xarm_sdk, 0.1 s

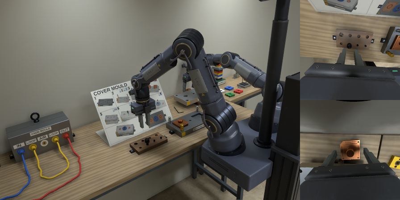R 733 -213 47, 17 2 -99, 12 -99 0, 86. L 355 391 133, 0 0 -100, 1 -100 0, 25. Base. Camera -566 901 732, 78 -47 -41, -54 -84 -7
right.set_servo_cartesian([733.1, -212.7, 46.8, -179.8, -9.9, 6.6])
right.set_gripper_position(663)
left.set_servo_cartesian([354.9, 391.2, 133.2, 179.8, -0.1, 0.6])
left.set_gripper_position(193)
base.move(0.0, 0.0, 0.0)

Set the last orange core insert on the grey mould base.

right.set_servo_cartesian([733.6, -213.5, 31.4, -179.8, -9.8, 5.6])
left.set_servo_cartesian([354.9, 390.9, 133.2, 179.8, -0.1, 0.6])
base.move(0.0, 0.2, 0.0)
